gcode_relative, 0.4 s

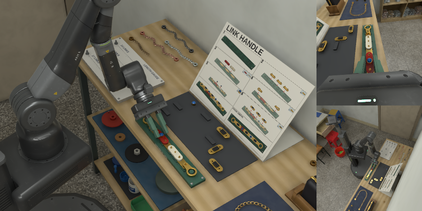R 349 -281 892, -21 -77 -60, -96 27 0, 24. Base. Camera -397 -936 1972, 54 48 -69, 67 -74 0

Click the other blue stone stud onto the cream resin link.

G91 G1 X33.7 Y4.7 Z22.8 A-0.5 B0.1 C1.5 S23.7
